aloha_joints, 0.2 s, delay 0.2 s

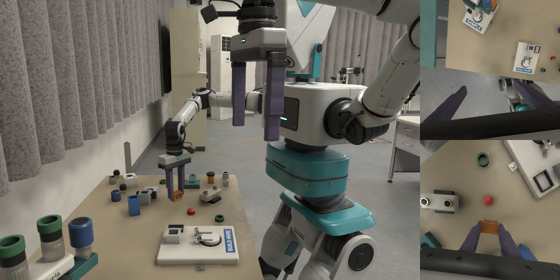R joints 93 49 -109 105 -93 74 -65, 444 -239 808, -1 -1 -100, 86 51 -1, 43. L joints -17 136 38 89 134 -101 27, 400 331 1180, 0 0 -100, 0 -100 0, 128. Torso joints 326. Base. Camera 641 819 1284, -30 -93 -24, -95 30 0
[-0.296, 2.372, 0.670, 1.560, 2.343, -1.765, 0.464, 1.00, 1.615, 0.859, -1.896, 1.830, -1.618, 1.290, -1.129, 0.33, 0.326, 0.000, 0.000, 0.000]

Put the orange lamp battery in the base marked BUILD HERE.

[-0.295, 2.373, 0.671, 1.556, 2.344, -1.768, 0.463, 1.00, 1.586, 0.535, -1.850, 1.664, -1.578, 1.302, -0.492, 0.26, 0.325, 0.000, 0.000, 0.000]
